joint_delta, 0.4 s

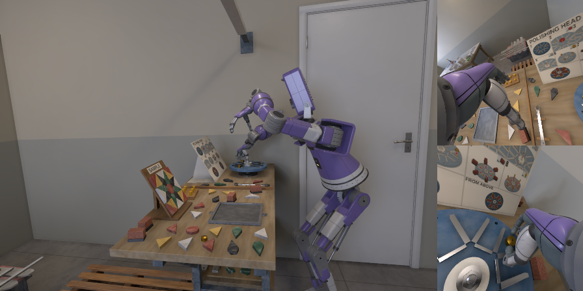R joints 93 96 -73 130 49 -82 94, 395 -441 75, 0 1 -100, 59 -81 -1, 19, tips 14 23 107, 17 70 108, 7 44 64, -11 43 57. L joints 134 4 -62 92 66 -115 77, 478 -79 343, 0 0 -100, -100 0 0, 96, tips 15 12 123, 21 -106 124, 4 -106 125, -13 -107 122. Torso joints 394. Base. Camera 822 1398 480, -13 -98 -15, -99 14 -5

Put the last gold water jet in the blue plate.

R541508570504575434445501t502499500i500501499m500499509r500497508 B500500500
